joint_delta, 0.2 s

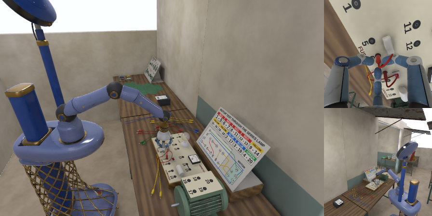R joints 1 58 10 74 -12 49 43, 629 44 81, 0 0 -100, 85 -52 0, 22, tips 0 -19 132, 17 9 132, -16 9 132. Torso joints 586. Base. Camera 639 -907 909, -2 88 -48, 100 3 1

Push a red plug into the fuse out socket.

R499499500498500503500499t500500500i499500500m500500500 B500500500
